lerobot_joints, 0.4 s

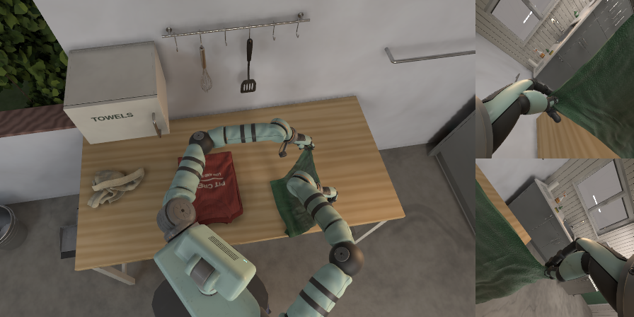R joints 110 20 -99 81 112 -117 147, 517 -15 1170, 4 -27 -96, 86 -49 17, 0, tips 13 33 105, 19 44 106, 4 32 101. L joints 64 56 -52 83 90 -59 24, 615 209 1148, 15 -8 -99, -85 49 -17, 0, tips 18 -58 97, 17 -67 105, 5 -27 98. Torso joints 386. Base. Camera -15 -136 2335, 29 36 -89, 78 -63 0
{"right_j1.pos": 109.9, "right_j2.pos": 19.7, "right_j3.pos": -98.8, "right_j4.pos": 80.6, "right_j5.pos": 111.7, "right_j6.pos": -116.6, "right_j7.pos": 146.9, "right_grip.pos": 0, "right_thumb_x.pos": 13.2, "right_thumb_y.pos": 33.2, "right_thumb_z.pos": 104.8, "right_index_x.pos": 19.3, "right_index_y.pos": 43.7, "right_index_z.pos": 106.0, "right_middle_x.pos": 4.2, "right_middle_y.pos": 31.6, "right_middle_z.pos": 101.1, "left_j1.pos": 64.4, "left_j2.pos": 56.1, "left_j3.pos": -51.9, "left_j4.pos": 82.9, "left_j5.pos": 89.7, "left_j6.pos": -58.7, "left_j7.pos": 24.4, "left_grip.pos": 0, "left_thumb_x.pos": 18.4, "left_thumb_y.pos": -58.0, "left_thumb_z.pos": 97.0, "left_index_x.pos": 16.9, "left_index_y.pos": -66.6, "left_index_z.pos": 105.2, "left_middle_x.pos": 5.4, "left_middle_y.pos": -26.7, "left_middle_z.pos": 98.3, "t1.pos": 386.4, "forward.pos": 0.0, "left.pos": 0.0, "turn_left.pos": 0.0}

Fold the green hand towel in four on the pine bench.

{"right_j1.pos": 109.9, "right_j2.pos": 19.7, "right_j3.pos": -98.8, "right_j4.pos": 80.6, "right_j5.pos": 111.7, "right_j6.pos": -116.6, "right_j7.pos": 146.9, "right_grip.pos": 0, "right_thumb_x.pos": 18.0, "right_thumb_y.pos": 70.6, "right_thumb_z.pos": 81.7, "right_index_x.pos": 13.4, "right_index_y.pos": 15.5, "right_index_z.pos": 89.7, "right_middle_x.pos": 4.2, "right_middle_y.pos": 27.7, "right_middle_z.pos": 98.4, "left_j1.pos": 64.5, "left_j2.pos": 56.1, "left_j3.pos": -51.9, "left_j4.pos": 82.8, "left_j5.pos": 89.8, "left_j6.pos": -58.7, "left_j7.pos": 24.4, "left_grip.pos": 0, "left_thumb_x.pos": 17.7, "left_thumb_y.pos": -74.5, "left_thumb_z.pos": 84.5, "left_index_x.pos": 16.8, "left_index_y.pos": -47.6, "left_index_z.pos": 101.0, "left_middle_x.pos": 5.3, "left_middle_y.pos": -26.7, "left_middle_z.pos": 98.3, "t1.pos": 386.4, "forward.pos": 0.1, "left.pos": 0.1, "turn_left.pos": 0.0}
